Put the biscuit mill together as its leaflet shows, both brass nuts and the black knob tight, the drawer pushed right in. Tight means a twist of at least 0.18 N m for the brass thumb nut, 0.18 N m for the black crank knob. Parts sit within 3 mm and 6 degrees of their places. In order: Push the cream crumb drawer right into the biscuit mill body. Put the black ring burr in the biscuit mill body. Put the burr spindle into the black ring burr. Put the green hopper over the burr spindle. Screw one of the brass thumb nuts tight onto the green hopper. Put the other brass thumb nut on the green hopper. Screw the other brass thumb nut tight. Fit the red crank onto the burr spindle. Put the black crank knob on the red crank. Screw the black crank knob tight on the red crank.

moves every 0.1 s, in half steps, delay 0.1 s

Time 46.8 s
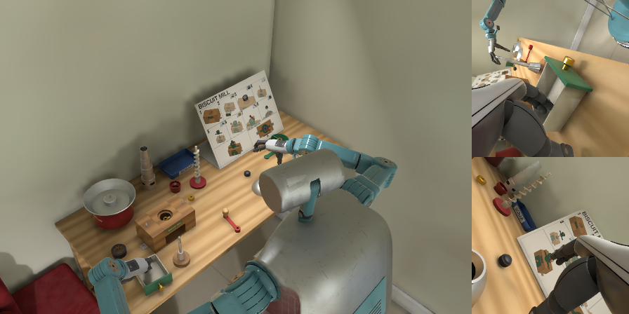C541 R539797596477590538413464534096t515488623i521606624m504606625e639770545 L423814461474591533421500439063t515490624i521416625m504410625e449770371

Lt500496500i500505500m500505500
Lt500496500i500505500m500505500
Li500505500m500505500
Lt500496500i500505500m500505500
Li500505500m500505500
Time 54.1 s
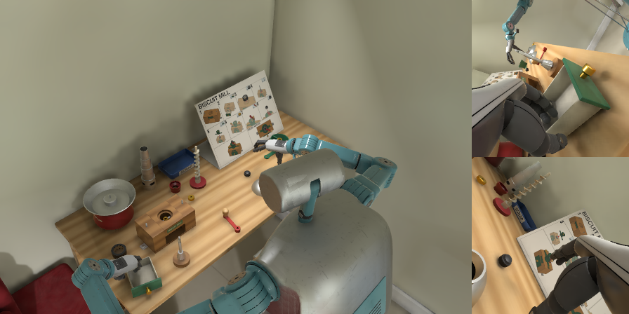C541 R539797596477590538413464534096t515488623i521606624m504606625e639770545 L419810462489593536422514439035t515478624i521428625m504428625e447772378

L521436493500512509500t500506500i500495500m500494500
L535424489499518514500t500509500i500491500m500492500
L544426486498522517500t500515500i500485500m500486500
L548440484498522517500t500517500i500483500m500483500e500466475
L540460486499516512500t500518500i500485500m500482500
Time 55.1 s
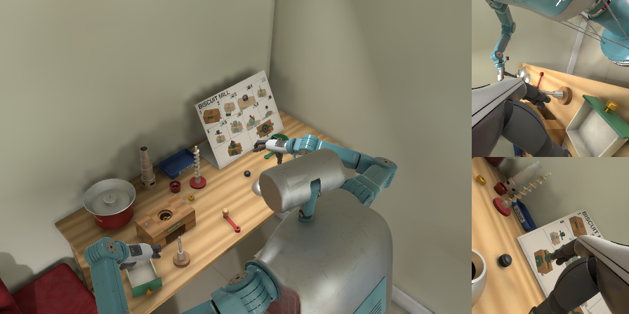C541 R539797596477590538413464534096t515488623i521606624m504606625e639770545 L431789457481591538410500456096t516511623i521395624m504395626e447762371

hold
L499510498
L501522497
L502540495
L503556494
L503564492
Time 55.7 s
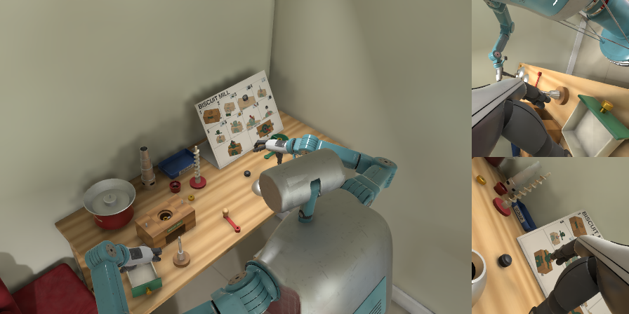C541 R539797596477590538413464534096t515488623i521606624m504606625e639770545 L432794457481591538410500456096t516511623i521395624m504395626e448763369

L502568495
L501566497
L502558499
L502540499
L500524500
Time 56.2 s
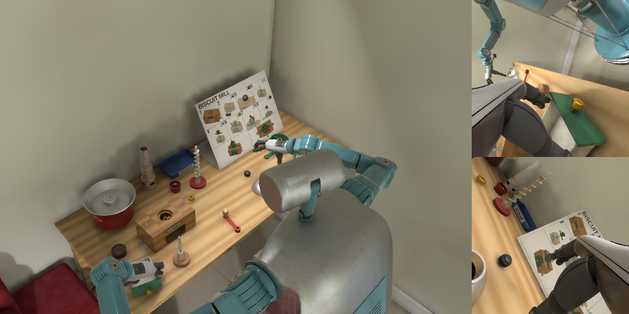C541 R539797596477590538413464534096t515488623i521606624m504606625e639770545 L432812456482591538410500456096t516511623i521395624m504395626e450768368

L499510498
hold
hold
L500502500t500494501m500502500
Lt500492501m500504500
Lt500497501
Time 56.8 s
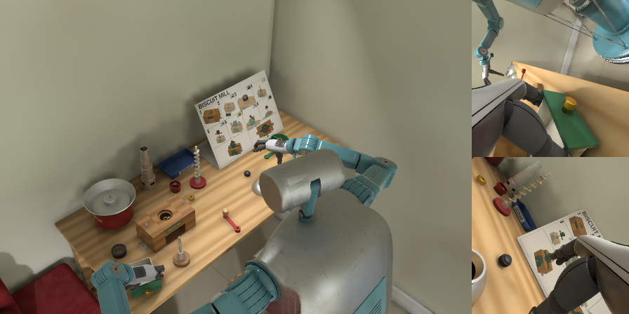C541 R539797596477590538413464534096t515488623i521606624m504606625e639770545 L432814455482591538410500456096t516507624i521394624m504397626e450768368

Lm500504500
Lm500504500
Lm500504500
Lt500499500m500504500
Lm500504500
Lm500500499
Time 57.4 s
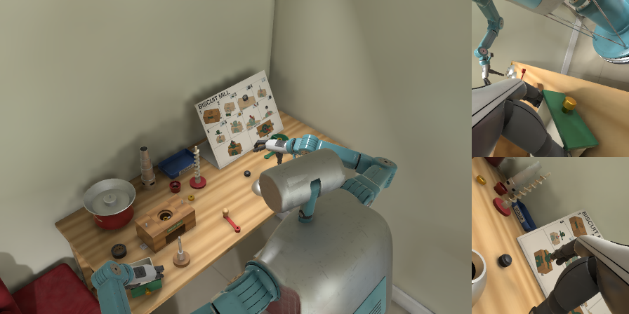C541 R539797596477590538413464534096t515488623i521606624m504606625e639770545 L432814455482591538410500456095t515509624i521394624m504403625e450768368

Lt500493502i500504501m500501500
Lt500486503i500508502m500503500
Lt500482504i500510503m500506501
L500500500i500508502m500507500
L500494500t501484502i500509503m500509500
L500484500m500508500
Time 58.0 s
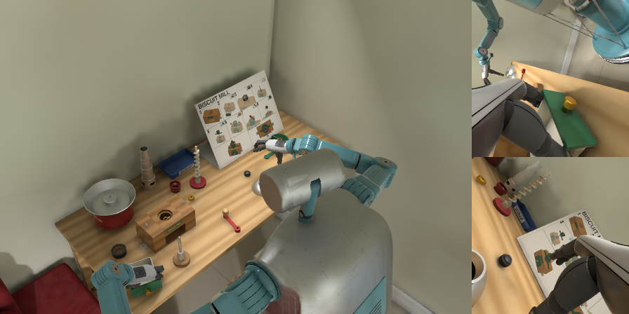C541 R539797596477590538413464534096t515488623i521606624m504606625e639770545 L432813455481591538410500456093t514506625i521395625m504403625e450768368

L500464500
L500450500
L500452500
L500466500e495482498
L500482500
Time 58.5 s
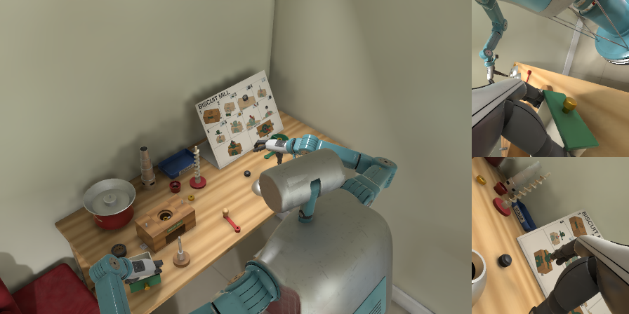C541 R539797596477590538413464534096t515488623i521606624m504606625e639770545 L432805455481591538410500456088t515504625i521398625m504404626e450765367

hold
L500498500
hold
hold
R494498489500498500500t500505501i500495501m500494500
R485494476500496500500t500511501i500489501m500489500
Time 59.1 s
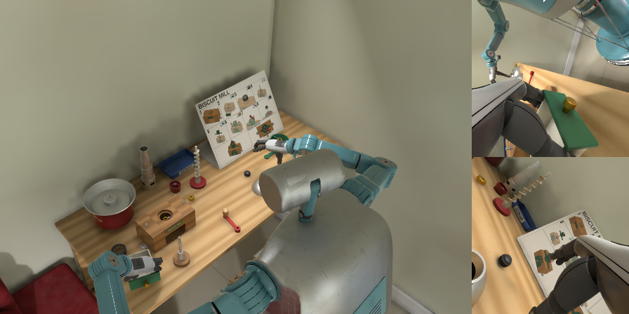C541 R539797596477590538413464534096t515488623i521605624m504606625e639770545 L432802455481591538410500456088t516504625i521398625m504404626e449764367

R473490453501490497500t500508501i500491501m500488500
R463486434502480495500t500506500m500495500
R450484413504466491500i500499500m500501500 L500500500
R442484399505456488500t500508501i500495500m500498500
R439486392507446487500t500502500i500499500
